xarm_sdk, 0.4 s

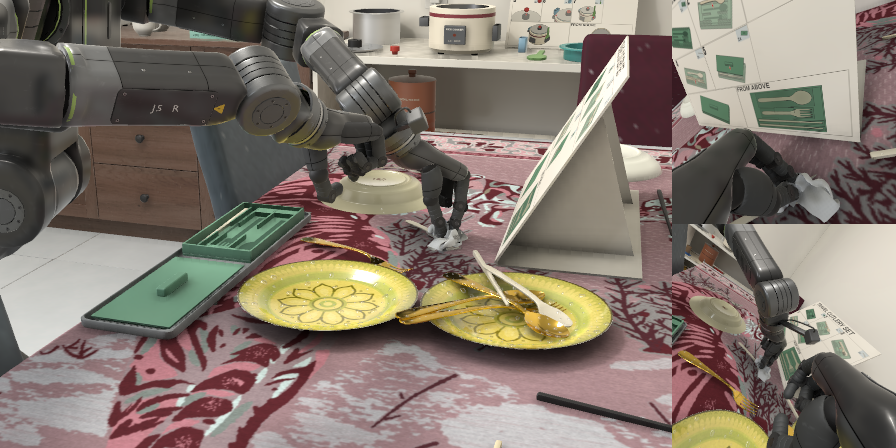R 461 -254 887, 21 27 -94, 58 74 34, 9, tips 18 30 106, 18 64 108, 7 44 74, -10 41 66, -22 39 60. L 599 -64 772, 7 -14 -99, -90 -45 0, 0, tips 16 -39 126, 25 -50 126, 7 -48 126, -10 -43 56, -22 -42 51. Base. Camera 479 -1302 1197, -3 95 -32, 100 3 -1
right.set_servo_cartesian([460.5, -254.2, 887.5, 159.9, -0.1, 142.2])
right.set_gripper_position(75)
right.move_thumb(17.8, 30.2, 106.3)
right.move_index(17.9, 63.8, 108.2)
right.move_middle(6.7, 43.7, 73.9)
right.move_ring(-10.2, 40.5, 66.3)
right.move_little(-21.6, 39.1, 59.6)
left.set_servo_cartesian([599.5, -64.5, 772.0, -179.8, -9.2, -63.6])
left.set_gripper_position(0)
left.move_thumb(16.4, -38.8, 125.6)
left.move_index(24.6, -50.4, 125.8)
left.move_middle(7.0, -47.8, 125.7)
left.move_ring(-10.4, -42.9, 56.1)
left.move_little(-21.9, -41.7, 51.0)
base.move(0.0, 0.0, 0.0)

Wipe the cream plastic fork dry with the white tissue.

right.set_servo_cartesian([460.8, -254.4, 887.3, 159.9, -0.1, 142.2])
right.set_gripper_position(73)
right.move_thumb(18.1, 30.1, 105.5)
right.move_index(17.9, 63.8, 108.1)
right.move_middle(6.7, 43.7, 73.4)
right.move_ring(-10.3, 40.5, 66.5)
right.move_little(-21.4, 39.2, 59.6)
left.set_servo_cartesian([608.2, -80.7, 769.4, -179.9, -9.2, -63.6])
left.move_thumb(16.4, -55.8, 119.6)
left.move_index(21.6, -41.5, 122.8)
left.move_middle(5.0, -40.3, 122.2)
left.move_ring(-10.5, -43.0, 55.8)
left.move_little(-21.3, -41.0, 51.2)
base.move(0.0, -0.1, 0.0)
